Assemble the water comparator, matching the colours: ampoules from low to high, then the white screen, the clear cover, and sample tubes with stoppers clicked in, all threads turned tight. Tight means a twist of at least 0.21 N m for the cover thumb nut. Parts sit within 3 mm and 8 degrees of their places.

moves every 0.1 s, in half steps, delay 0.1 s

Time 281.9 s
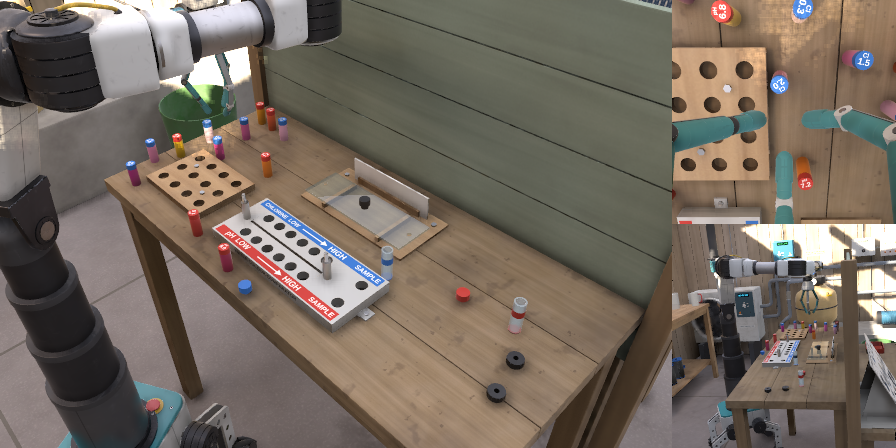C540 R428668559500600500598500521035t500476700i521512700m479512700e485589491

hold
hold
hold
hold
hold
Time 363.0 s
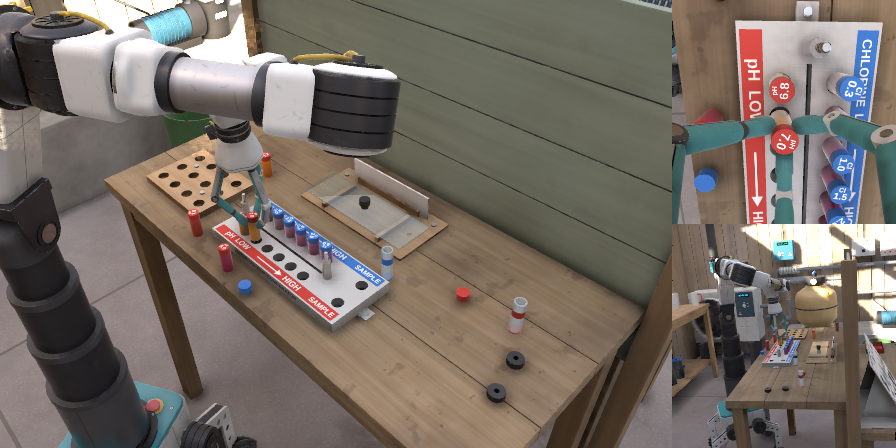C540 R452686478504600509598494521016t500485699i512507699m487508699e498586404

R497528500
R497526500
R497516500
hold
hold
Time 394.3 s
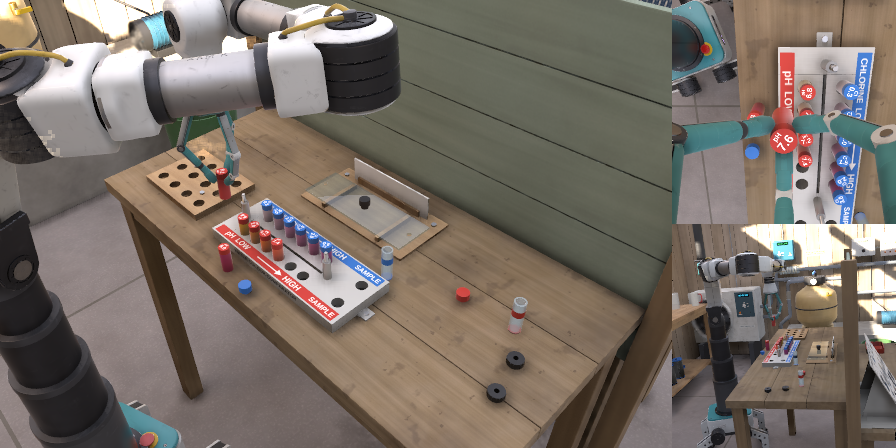C540 R444659476500600501598500521017t500485698i513507699m487507699e499576407

R614500421
R607510426
R580548443
R547588466
R519614485
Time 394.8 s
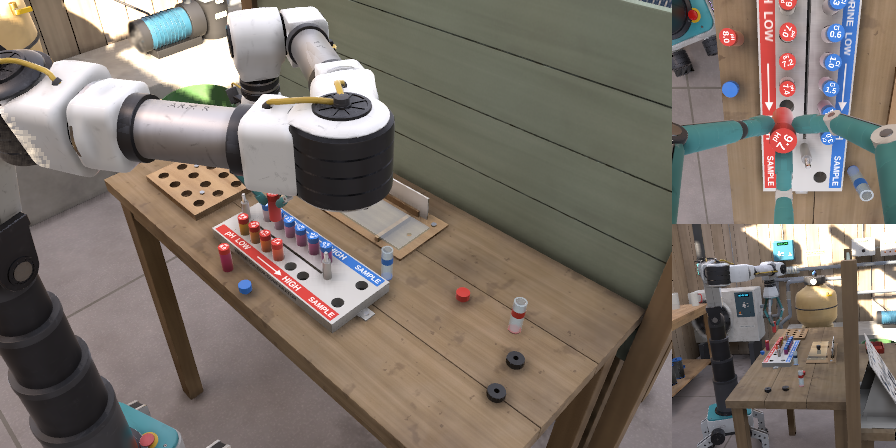C540 R467662460499600501598500521017t500484699i513507699m487507699e494583375

R505616496
R497592500t500510497i487491495m512493496
R496564498t500512496i485490494m514492494
R494532499t500513496i483490493m515491494
R497512500
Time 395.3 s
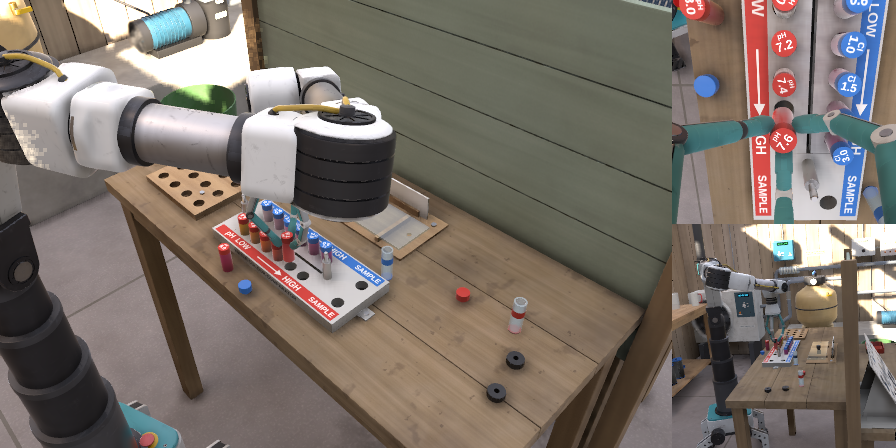C540 R470683458500600500598500521017t500484699i513507699m487507699e494586377

Rt500511496i486491494m512492495
Rt500508498i489492496m510494497
hold
hold
R496504498500500497500t500509497
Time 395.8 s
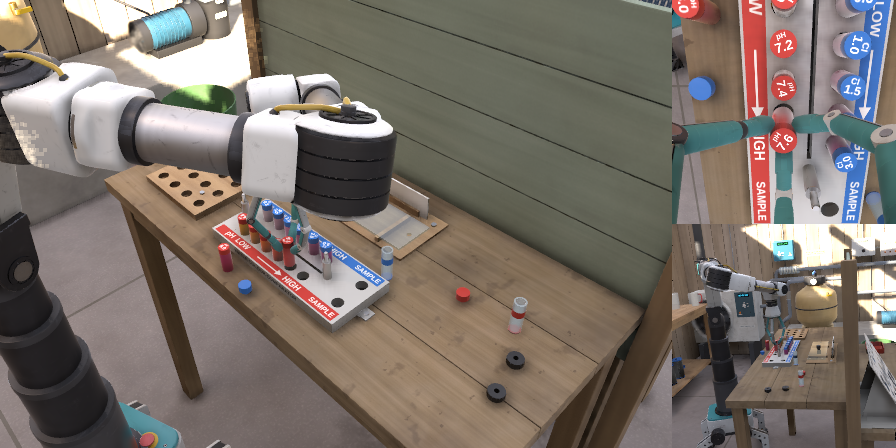C540 R470685458500600500598500521017t500484699i513507699m487507699e494586377

R496510498502500496500
R496520498e501498502
R497524500e501498504
R497526500e502498506
R497524500
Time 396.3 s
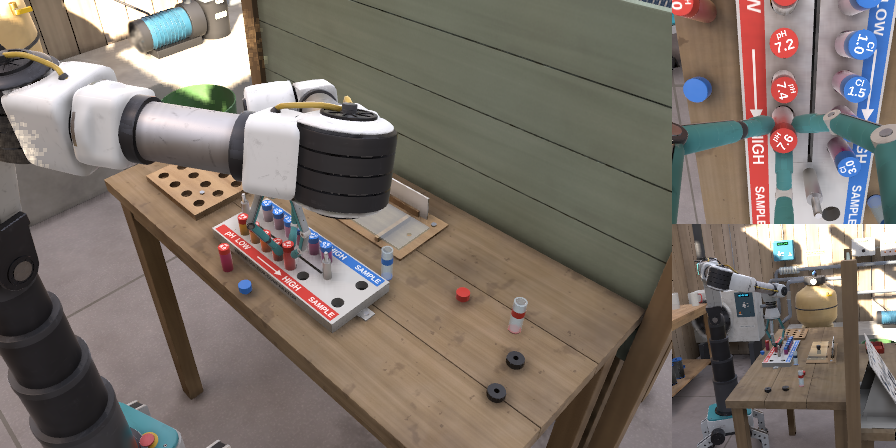C540 R470689458502600501598498521017t500484699i513507699m487507699e495586379

R497516500
hold
hold
Rm510493496
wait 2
R497496500t500504499i494496498m505496498
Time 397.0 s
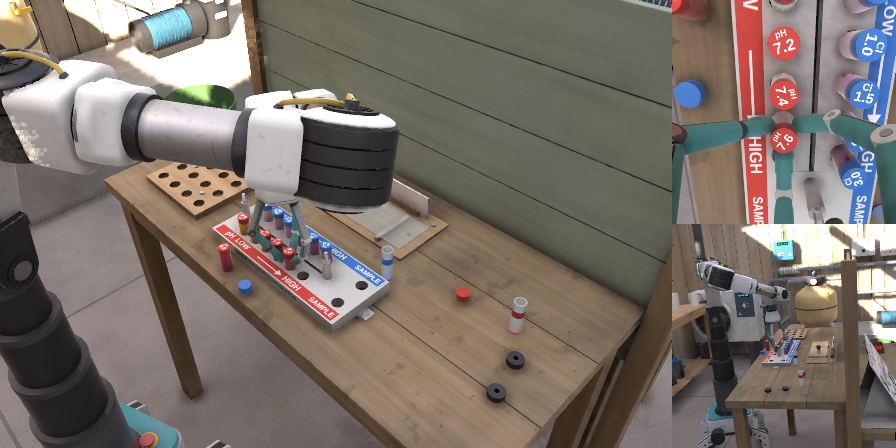C540 R470692458502600501598498521017t500484699i513507699m487507699e495586379

Rt500501500i500500501m501500500
R497494500t500499500i501500500m499501500
R497490500t500499500i501501500m499501500
R497476500t500498500i501501499m498501500
R493456501t500497500i502501500m498501500
R478430502t500494500i506504500m494503500
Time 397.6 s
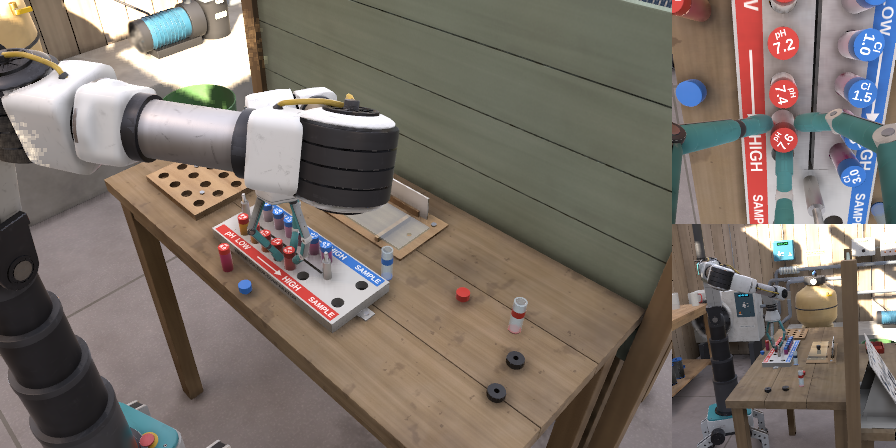C540 R470690458502600501598498521021t500482699i515508700m486509699e495586379

R459414506m494503500
R425426515
R398454522498500501500
R377482525
R374498524498502504500e521492608
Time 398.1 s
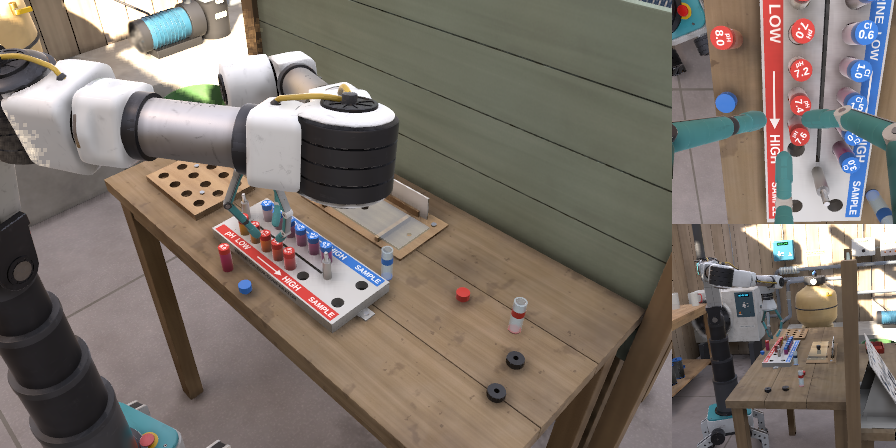C540 R458676461502600501598498521035t500476699i521512700m479512700e497584387

R389522520e515496607
R413540515
R445546507
R471540502t500499500
R489524499
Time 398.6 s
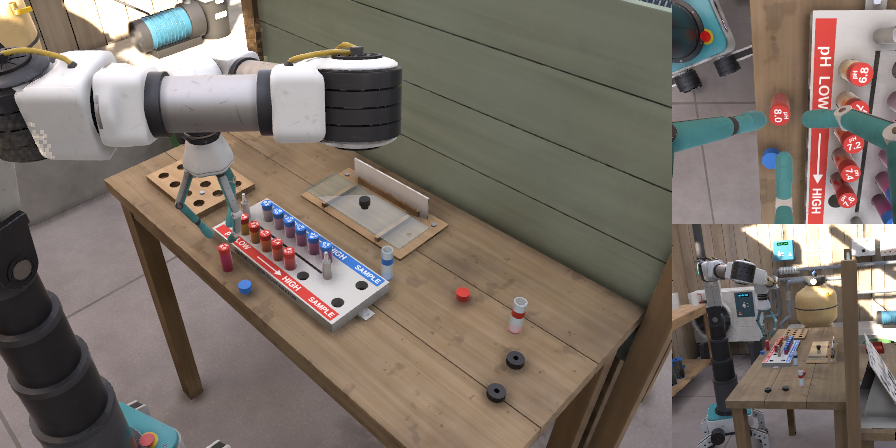C540 R439682464500600500598500520035t500476699i521512700m479512700e499584407

hold
R497502500
hold
hold
R500508500500498500500
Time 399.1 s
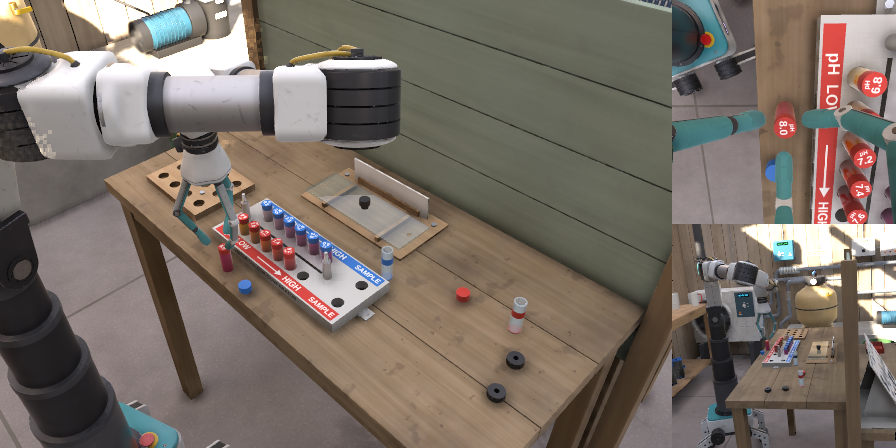C540 R438685464500600500598500520036t500475699i521512700m479512700e499585407

R503518498
R503532498
R500536497
R497534500
R497526500
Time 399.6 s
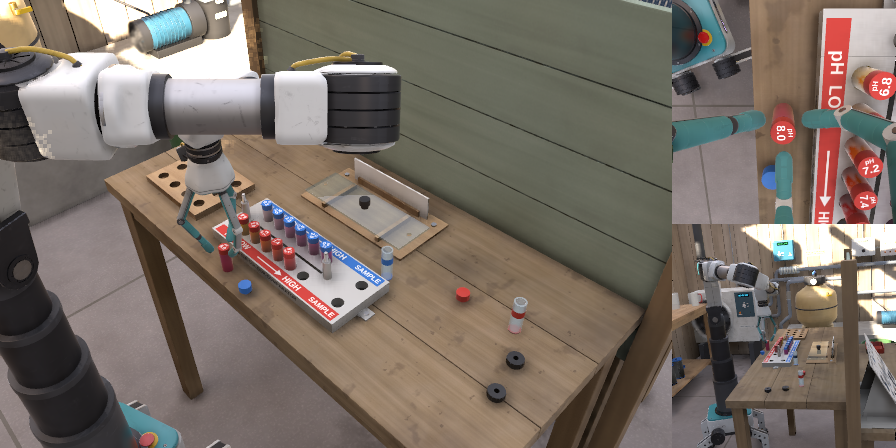C540 R439690464500600500598500521036t500475699i521512700m479512700e499587407

hold
hold
hold
Rt500502500i497498500m503499500
Rt500508500i495497500m507496500
Rt500510500i495497500m504497500
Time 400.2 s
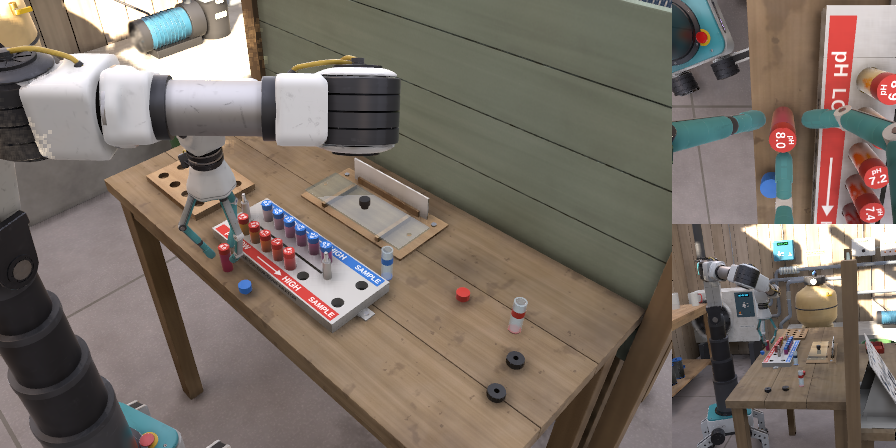C540 R439693464500600500598500521034t500476699i520512700m480512700e499588408

Rt500504500i495497500m504497500
Ri498499500m502499500
Rt500504499i493496498m508496498
Rt500510497i487493495m513493495
Rt500514496i482490493m518490493
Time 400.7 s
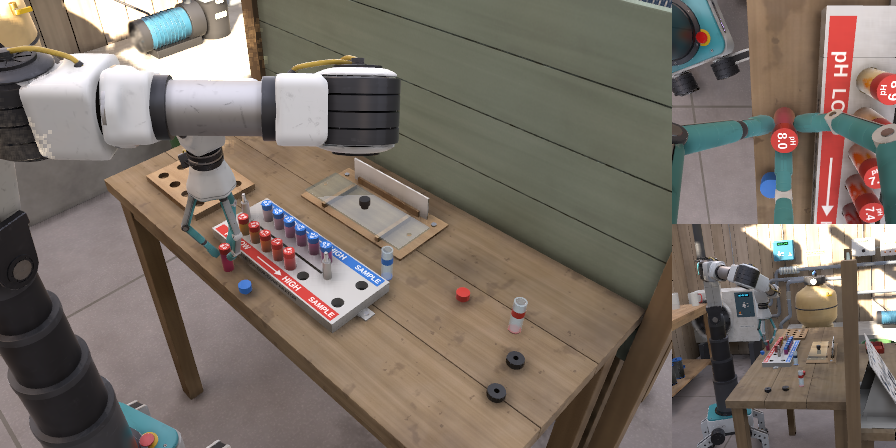C540 R439693464500600500598500521018t500485699i514508700m486508699e499588408

R497496500t500512496
R497476500i483491493
R497450500
R497412500
R497384500
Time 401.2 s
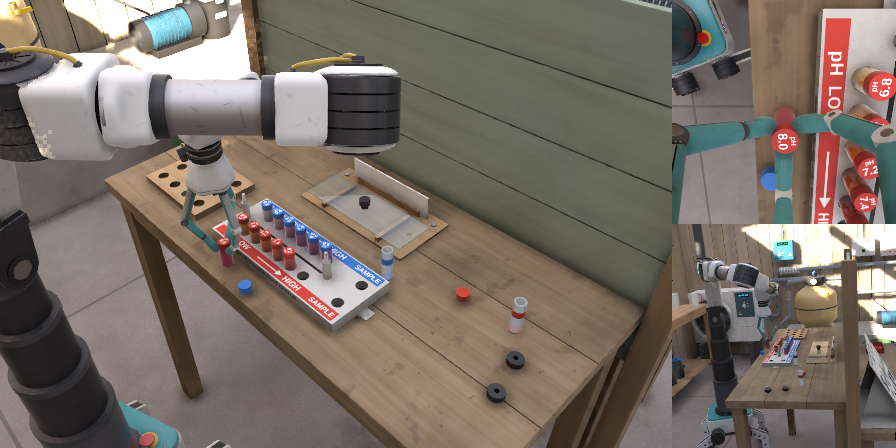C540 R439688464500600500598500521016t500486699i513507699m487507699e499587407

R500364497
R511364494497500500500e495454445
R542388482
R579422471
R608456459
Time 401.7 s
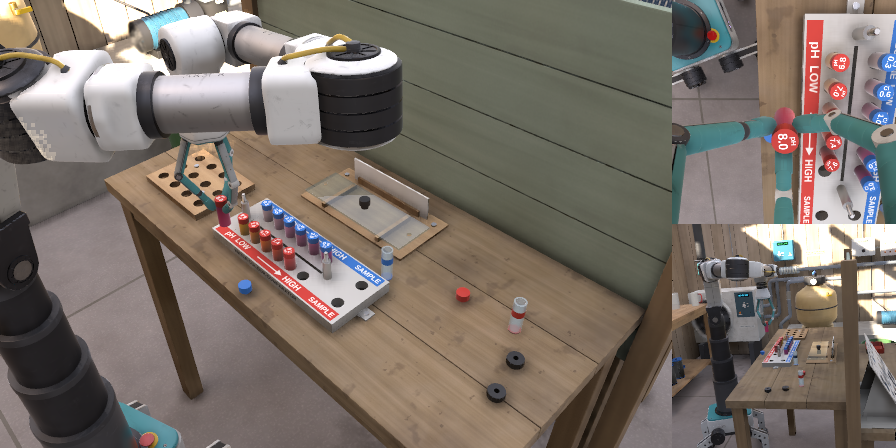C540 R443663463500600500598500521016t500486699i513507699m487507699e499579398

R624482454
R628498453
R625516456
R599550464500500497500
R567586476
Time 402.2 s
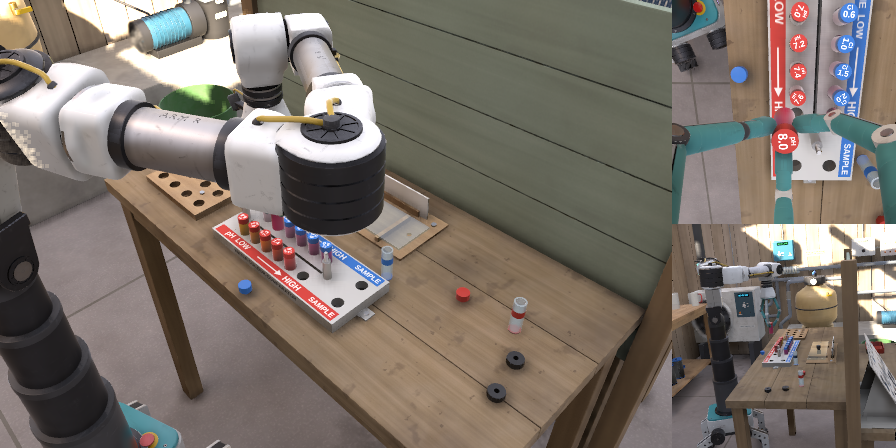C540 R470661454499600500598501521016t500486699i513507699m487507699e492584370

R533612487
R512614496
R500590497
R496562498
R496532498
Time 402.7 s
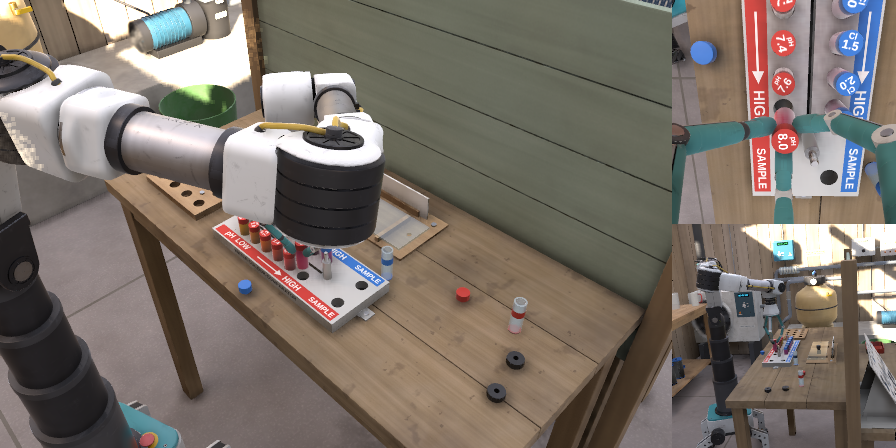C540 R476682451500600499598500521016t500486699i513507699m487507699e490586367

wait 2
Ri482492493m518492493
R496496501
hold
R496500501
R494510499
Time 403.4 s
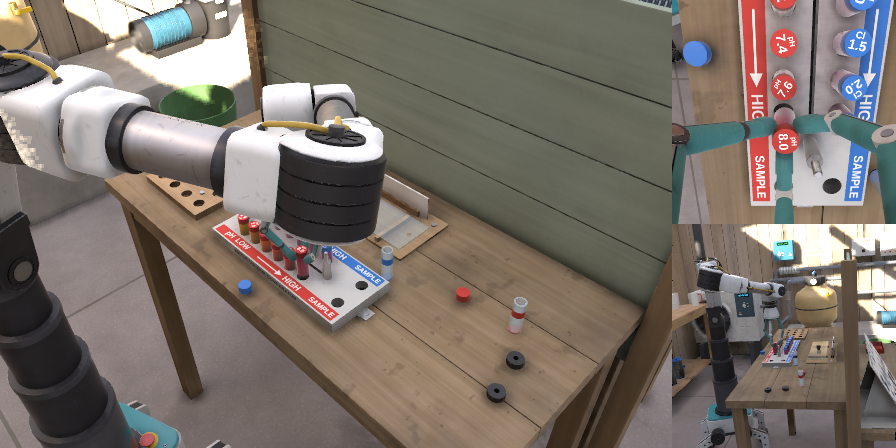C540 R476685451500600500598500521016t500486698i513508699m487508699e491586368

R494518499
R496524498
R497524500
R497524500
R497518500
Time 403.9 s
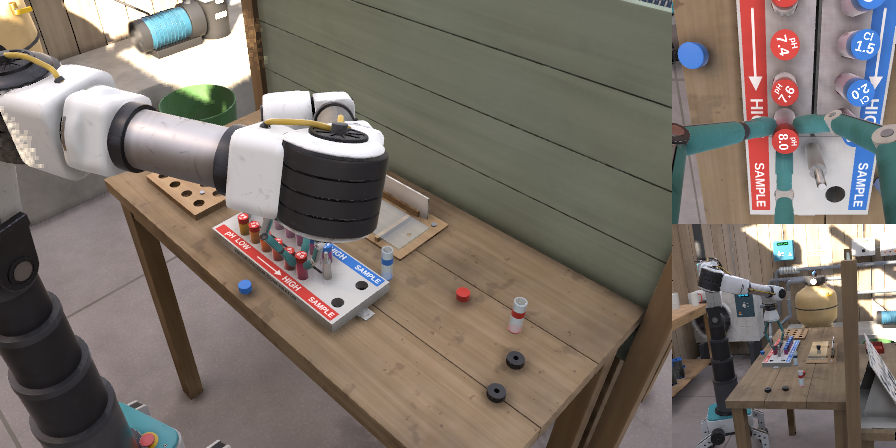C540 R476690451500600500598500521016t500486698i513508699m487508699e492587370

hold
hold
hold
Rt500508497i486494495m513493495
R497496500t500503499i495498498m505498498
R497494500t500499500i501500500m499500500
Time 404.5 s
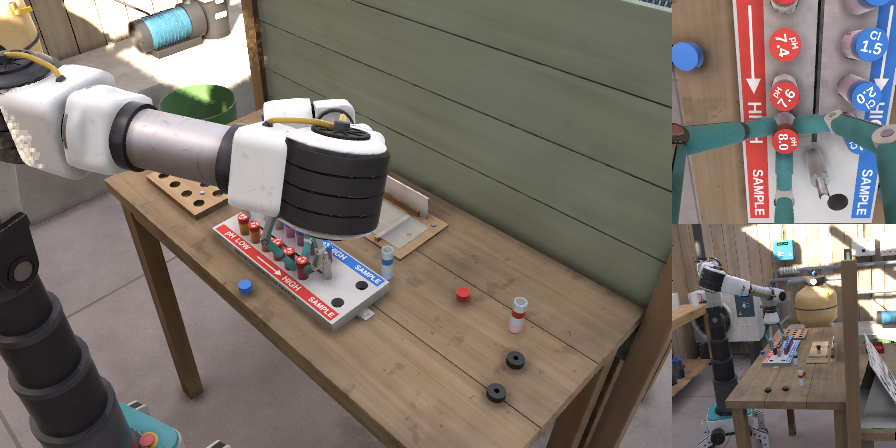C540 R476692451500600500598500521016t500486698i513508699m487508699e492587370

R497490500t500499500i501500500m499501500
R497474500t500498500i501501500m499501500
R498452501t500498500i502501500m498501500
R507424515t500494500i505503500m496502500
R520408532500498500500t500499501i500500499m500499500
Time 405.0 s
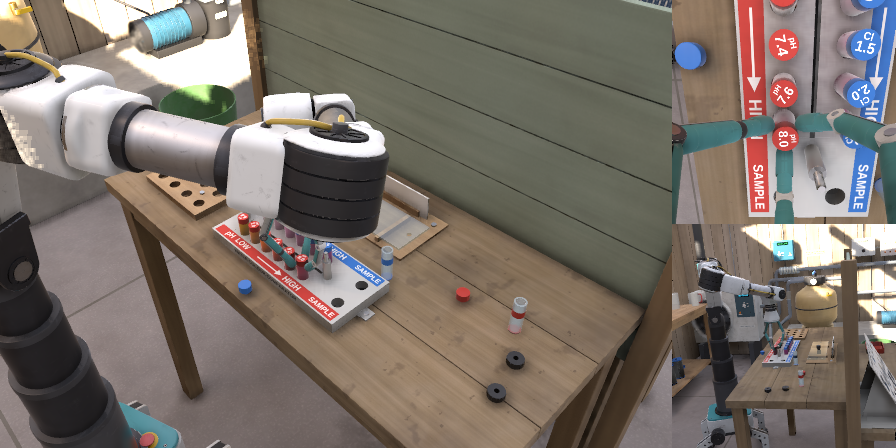C540 R476687451500600500598500521023t500483699i516509699m484510699e491586369

R540424560500488500500i499499500m501499500
R557454583500478500500e526484563
R569480598500472500500t500499500
R575492606502472499500t500499500
R576496608502474499500
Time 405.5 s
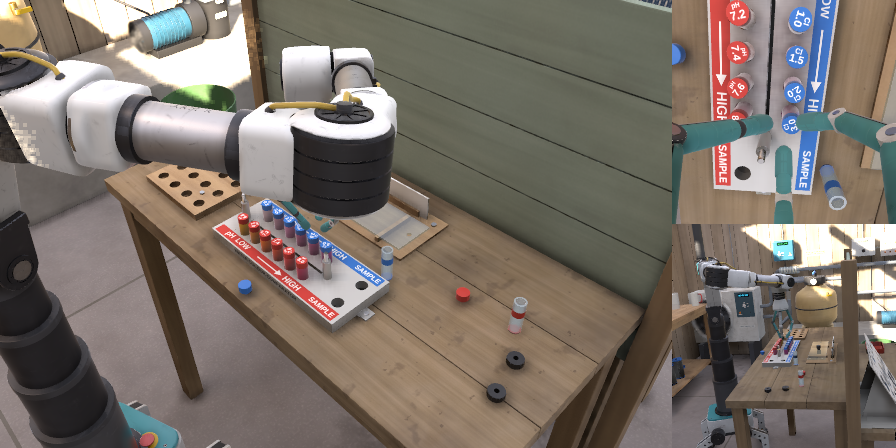C540 R487675466500600500595500533024t500482699i516509699m484509699e496583382

R576496608502474499500
R576496608500474497500
R575498609502474496500
R575498609502476496500
R576498608503476498500
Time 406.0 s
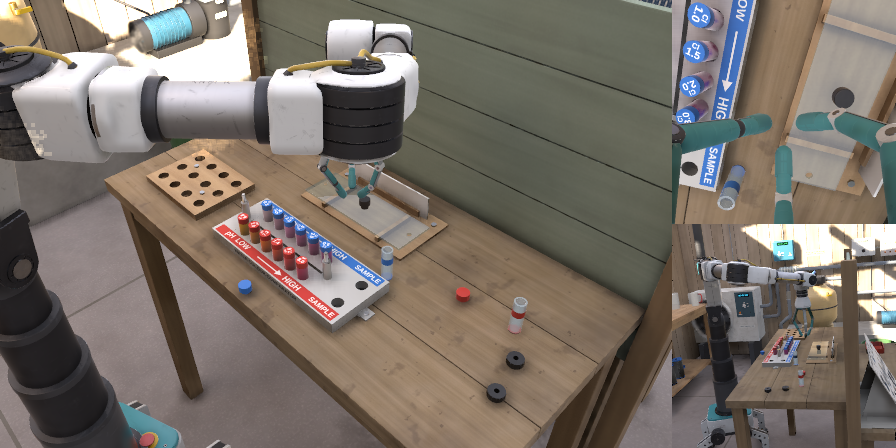C540 R504675490500600500587500550024t500481699i516509699m484509699e499584405

R575496606502474499500
R573502603503472498500
R560520587502476496500e486490605
R548538569502484496500
R530542542
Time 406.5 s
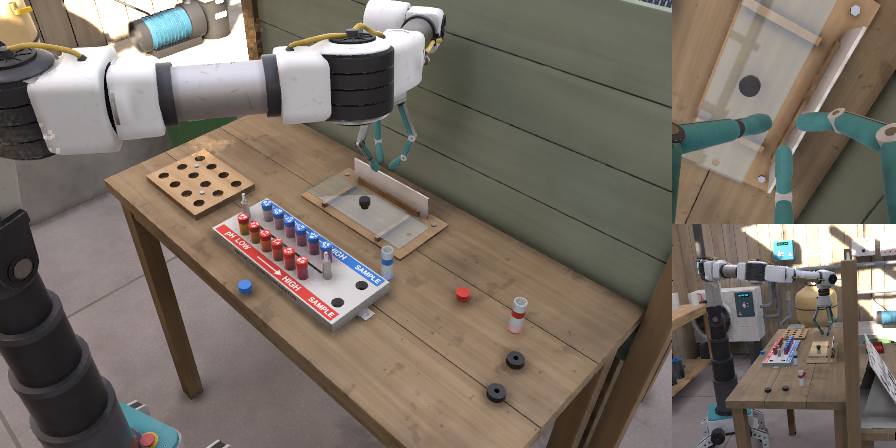C540 R519678511500600501576500565024t500481699i516509699m484509699e497584428

R513536520
R502524503
hold
R497500500
hold
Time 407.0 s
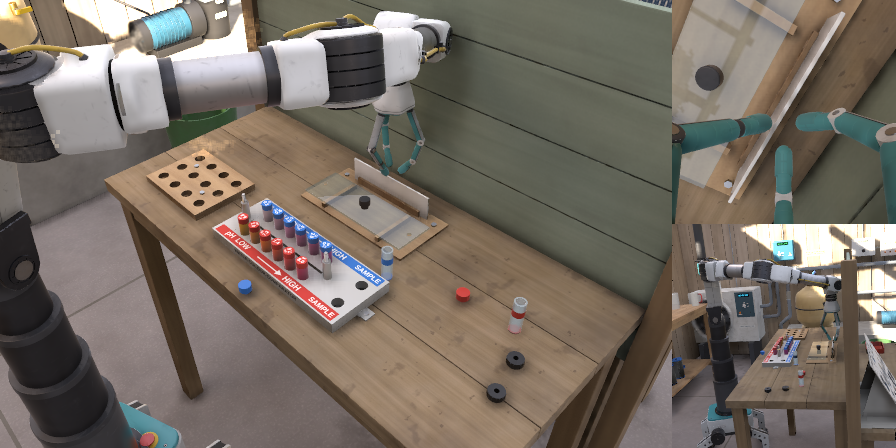C540 R523684515501600501574498567024t500481699i516509699m484509699e496586432

hold
hold
R494510495498498501500
R492522493
R492530493
R495528496
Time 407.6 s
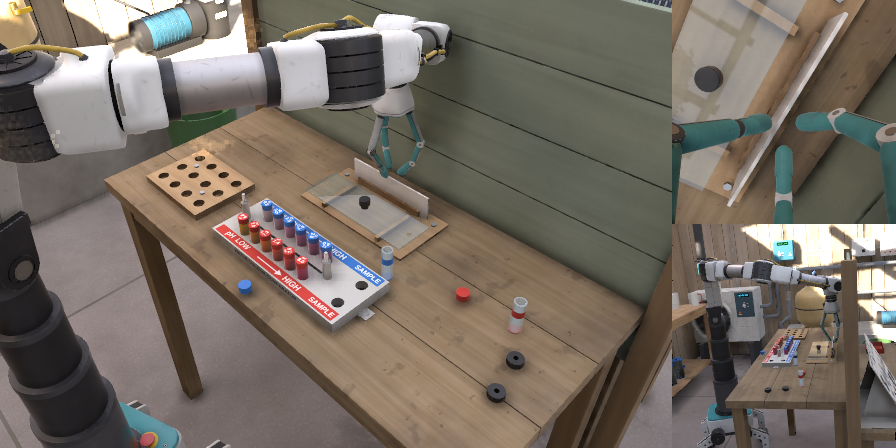C540 R522686515501600501574499567024t500481699i516509699m484509699e496587432

R496518498
hold
hold
Rt500503500i498499500m502499500
Rt500505500i496498500m504498500
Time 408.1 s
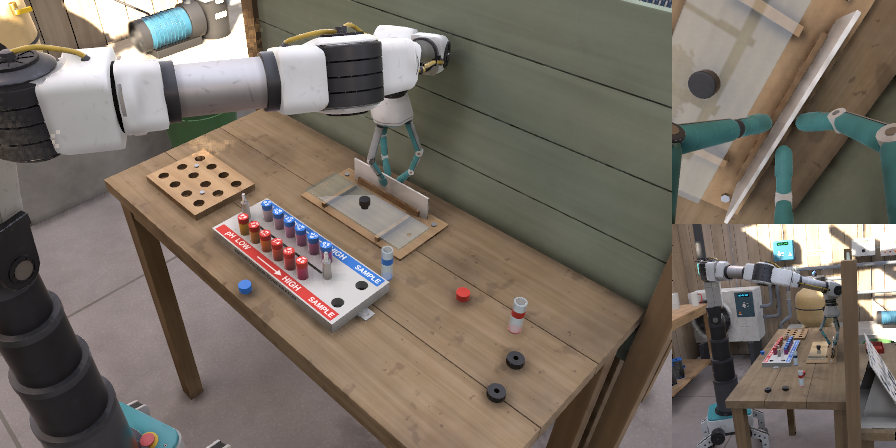C540 R522690515501600501574499567024t500482699i516509699m484509699e496589433

Rt500505500i496498500m504498500
Rt500505500i496498500m504498500
Rt500505500i496498500m504498500
Rt500505500i496498500m504498500
Rt500505500i496498500m504498500
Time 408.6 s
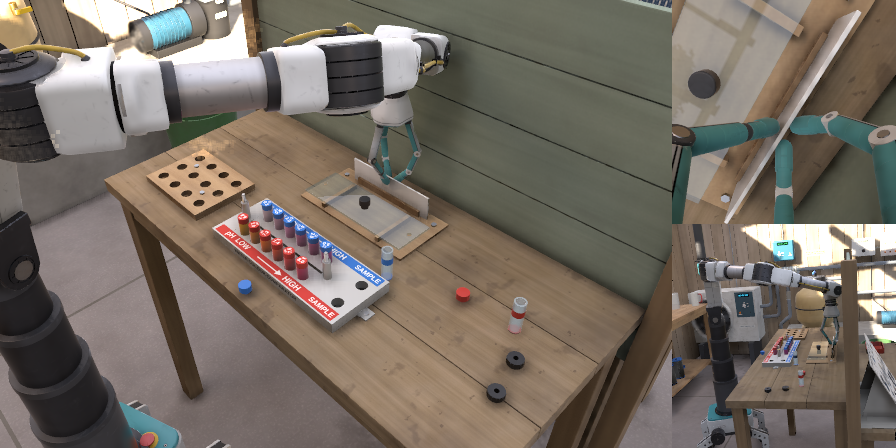C540 R522690515501600501574499567010t500490699i510506699m490506699e496589433

Rt500499500i496497500m500499500
Rt500499500i495497500
Ri495496500
Rt500506498i494496497m506496498
Rt500517493i482489490m519489491
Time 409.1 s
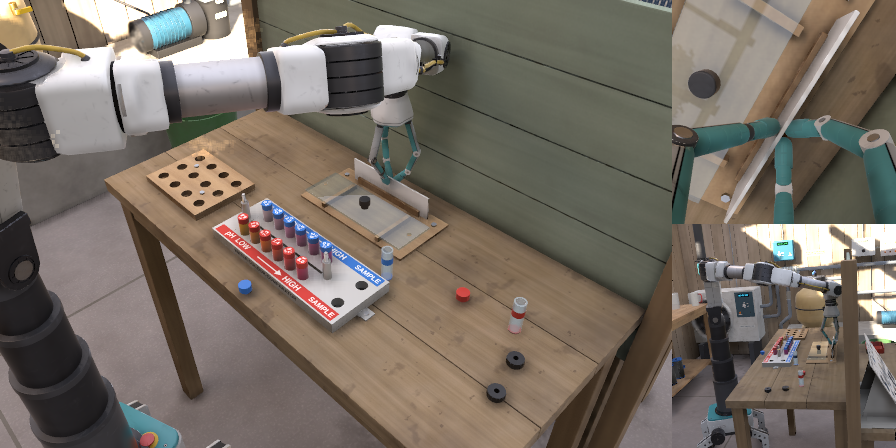C540 R522690515501600501574499567005t500489700i505504700m491505700e496589433

Rt500526489i472483483m529483485
Rt500528487i470480481m531482482
R496494498t500526488m530482483
R496480498i471480482m530482483
R497464500t500525489
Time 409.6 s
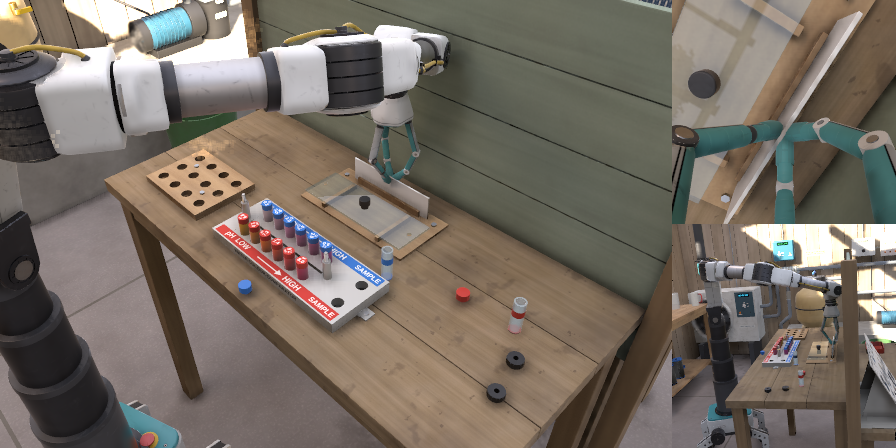C540 R522690515501600501574499567000t500493698i503504698m495504698e496589433

R497438500
R496422498
R496424498
R496442498
R497466500
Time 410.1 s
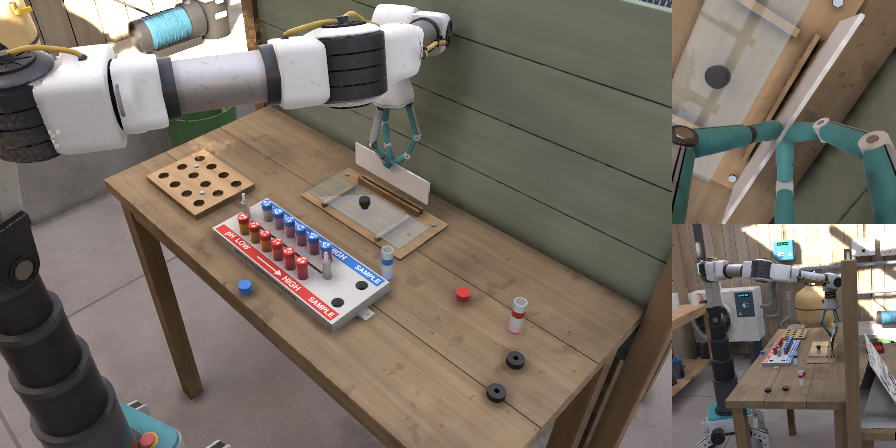C540 R522679515501600501574499567000t500493698i503504698m495504698e497584430

R497484500498500501500
hold
hold
hold
R496476498
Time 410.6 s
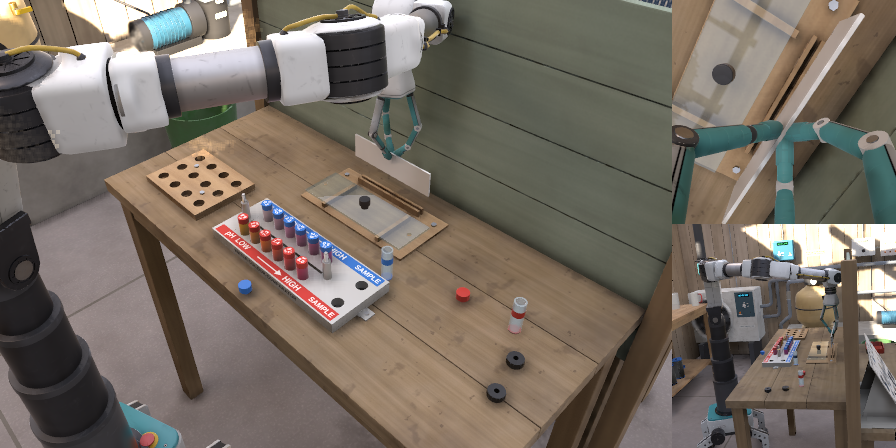C540 R522675515500600500574500567000t500493698i503504698m495504698e497583431

R494454495
R476430483e505468474
R453424466
R425442447
R406468429i472479482
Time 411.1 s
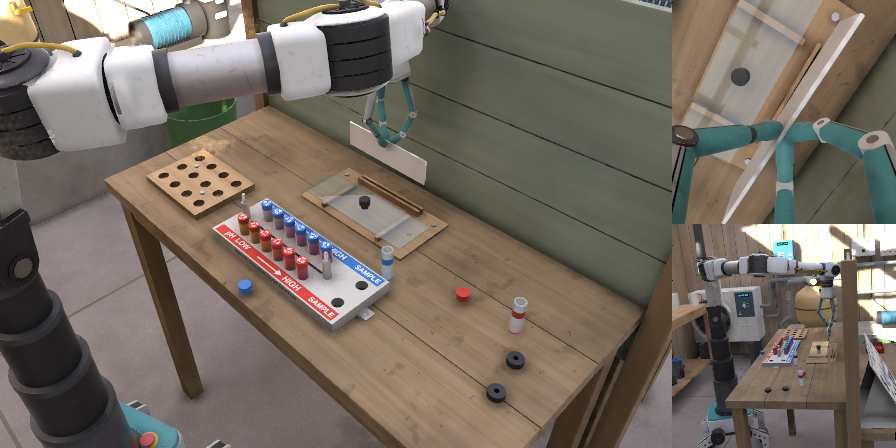C540 R516663510501600501574499567000t500493698i503504698m495504698e498577423

R394490420500498500500
R390494418
R388496418
R388496418
R389498419
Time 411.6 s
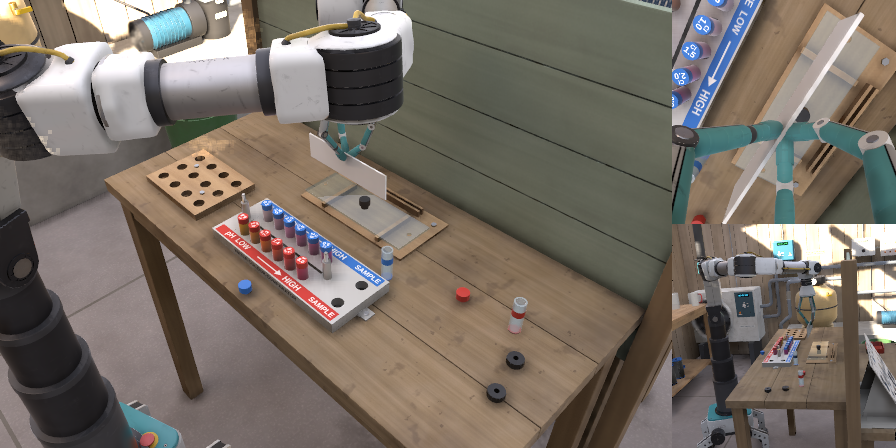C540 R494662493501600501573498568000t500493698i503504698m495504698e499577405

R389498419500498503500e494504434
R390498418
R392504420
R410534433
R432568452
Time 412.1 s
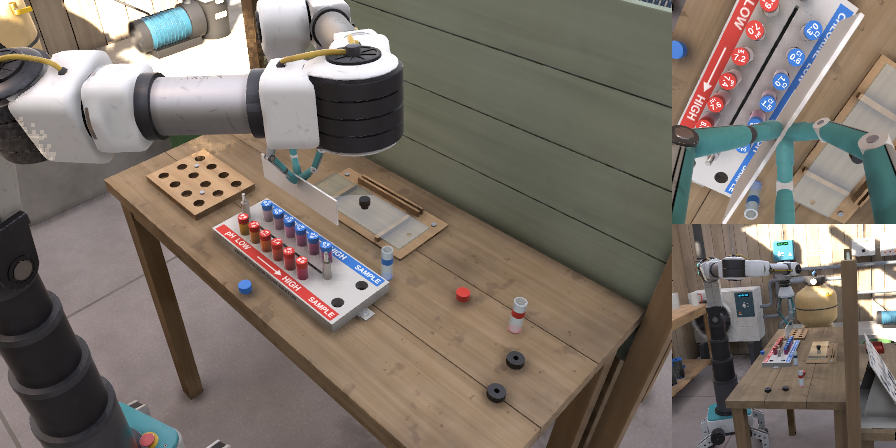C540 R473663478501600502573498569000t500493698i503504698m495504698e498578394

R461596472
R480600488
R494582495
R496556498e501508512
R497530500
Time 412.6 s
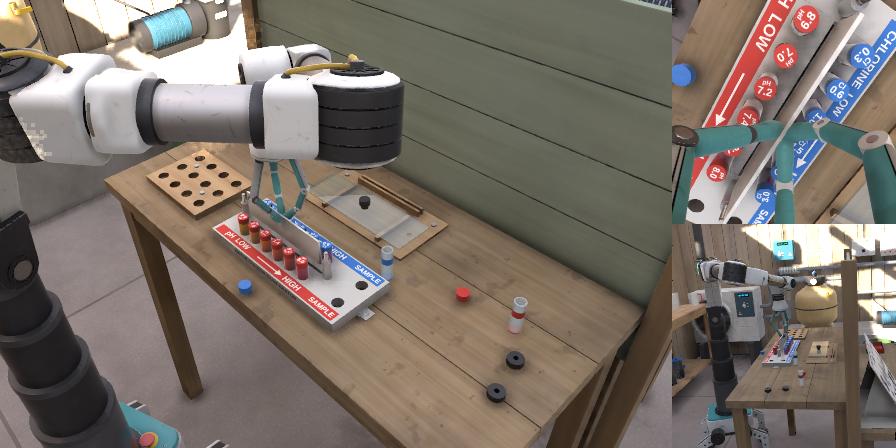C540 R467682473500600501573500569000t500493698i503504698m495504698e498583394

R497510500
hold
Ri473478483
hold
hold
R497500500
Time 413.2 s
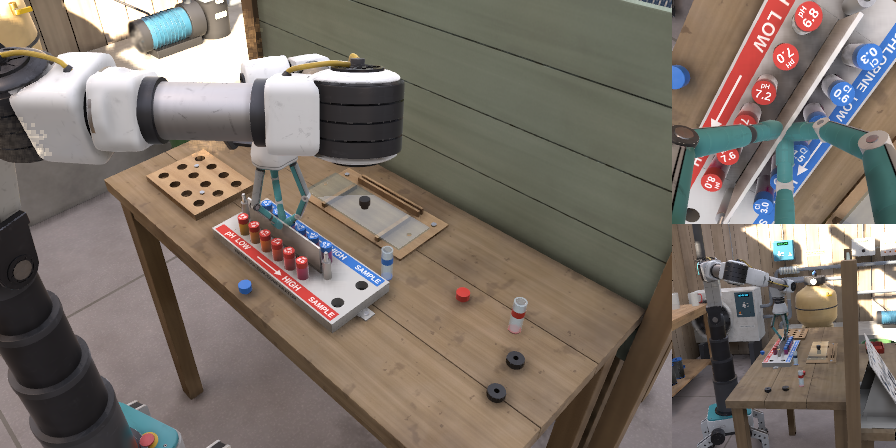C540 R467684473500600501573499569000t500493698i503503699m495504698e499583395

R497504500
R498508501
R498510501
R497512500
R497512500
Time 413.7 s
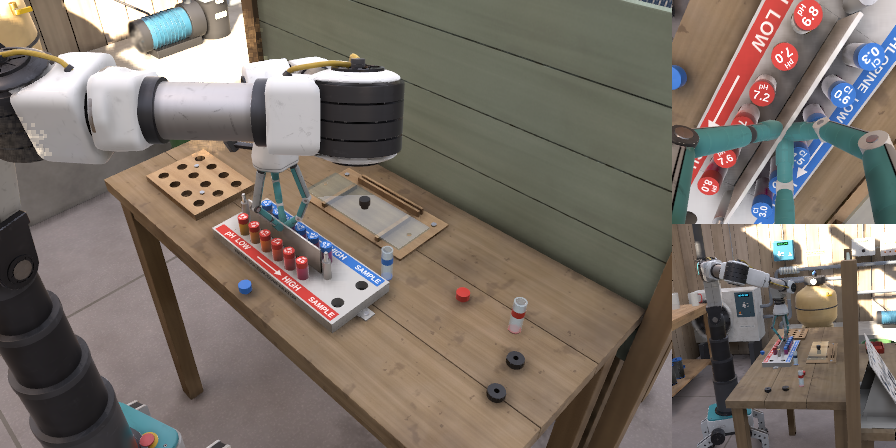C540 R467686473500600501573499569000t500493698i503503699m495504698e499583396

R496512498
R497512500
R496512498
R497512500
R497510500
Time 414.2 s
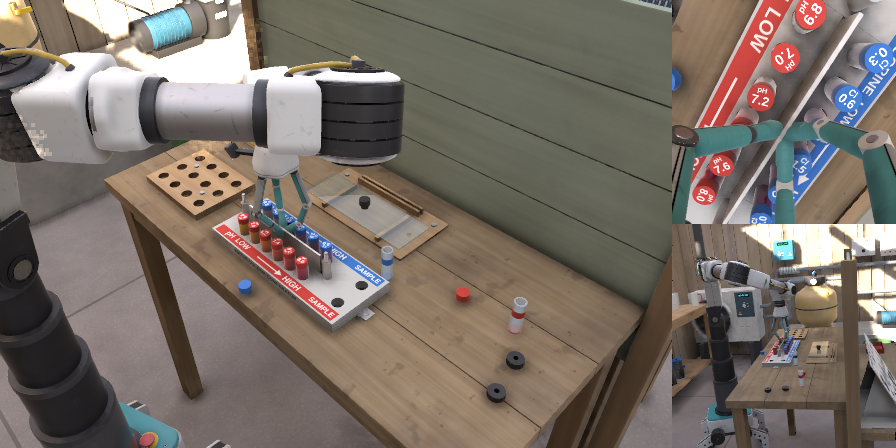C540 R467689473500600501573499569000t500493698i503504699m495504698e499584397

R497506500
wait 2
Rt500519492i479483488m523486488
R497498500t500507498i493494497m508495497
R497496500t500499500i501500500m499500500
R497492500t500499500i501501500m499501500
R497478500t500499500i501501500m499501500
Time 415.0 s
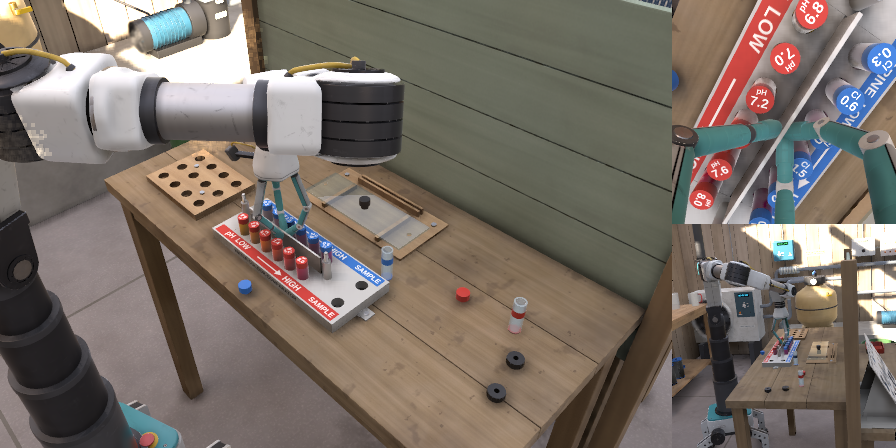C540 R467690473500600501573499569002t500491699i504504699m494504699e499584397

R502462503t500501499i500499499m501499499
R526456520t500498499i502500499m498501499
R556462540t500490500i511505500m492504500
R581476558t500482500i519509500m486507501
R596488567497502500500t500486501i515507501m487506502
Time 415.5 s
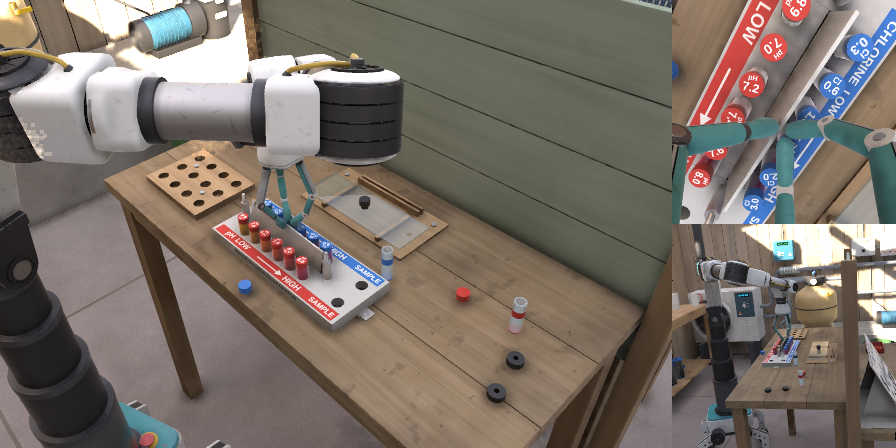C540 R471684476500600501573499569012t500485698i509506699m490507698e499583396

R600496569t500495501i507503501m492504501e505492549
R599496572
R599496572502502499500
R598498571
R589506562
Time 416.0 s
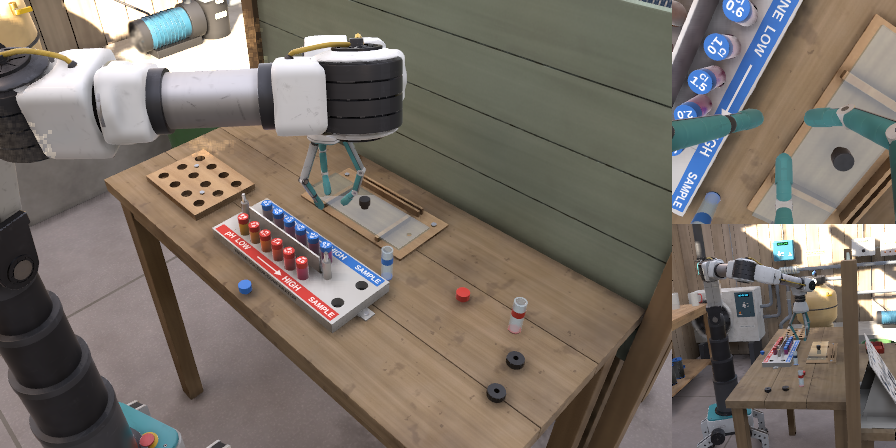C540 R492683491499600500573501568040t500473700i523513700m477513700e499582407

R575514553
R550522535500502497500
R524524517
R506516505
hold
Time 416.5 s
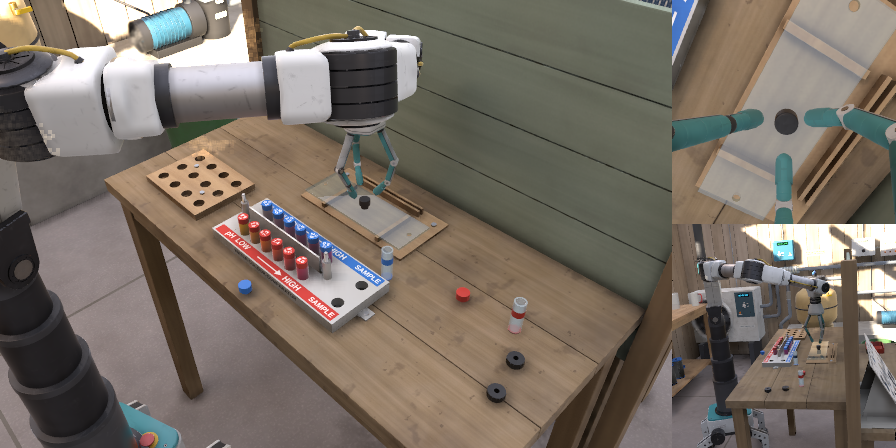C540 R507687501500600500574501567040t500473700i523513700m477513700e499584418

hold
hold
R498512497
R498526497
R498534497
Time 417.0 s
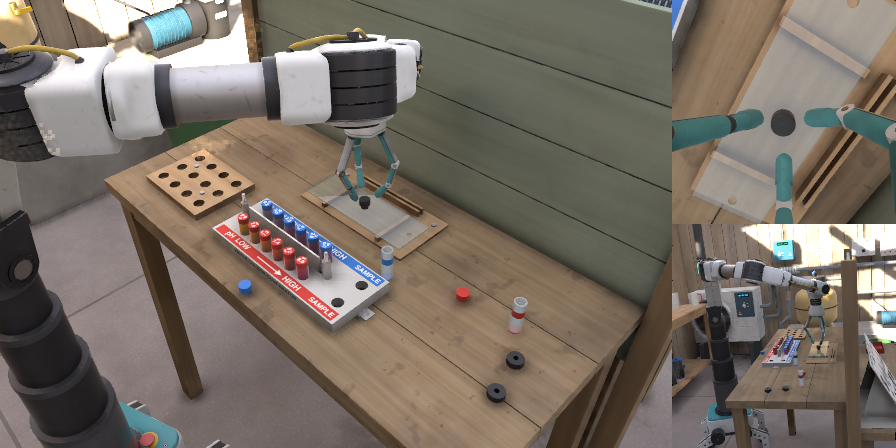C540 R508690501500600500574500567040t500473700i523513700m477513700e499585418

R497530500
R497518500
hold
hold
Rt500503500i497498500m503499500
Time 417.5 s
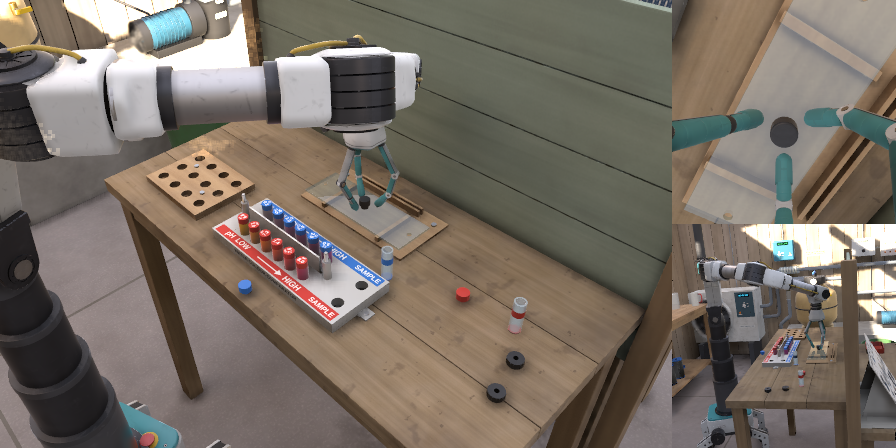C540 R508694501500600500574500567040t500473700i523513700m477513700e499587419

Rt500509500i492496500m508496500
Rt500504500i498499500m502499500
Rt500510497i488493496m512493496
Rt500503500i497498500m502498500
Rt500503501i497498501m502498501
